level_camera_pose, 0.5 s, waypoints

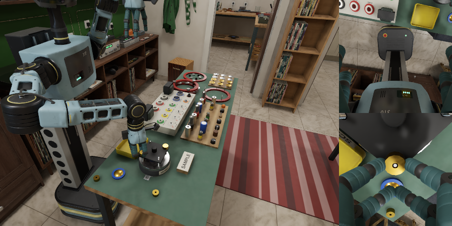R -111 578 566, 0 100 0, 39 0 -92, 18, tips 19 -17 131, 19 17 131, -19 5 127, -19 -7 128. L -129 170 852, 0 100 0, -19 0 -98, 112, tips 19 66 131, 19 -66 131, -19 -66 131, -19 66 131. Base. Camera 680, 2 56 83, 100 -3 0
R472644391500600500539500408018t500500500i500500500m500500500r500500500 L468543463500600500481500402112t500500500i500500500m500500500r500500500 B500500500

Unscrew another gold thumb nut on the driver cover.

R476644388500600500600500493021t500498500i500502500m500502500r500497500
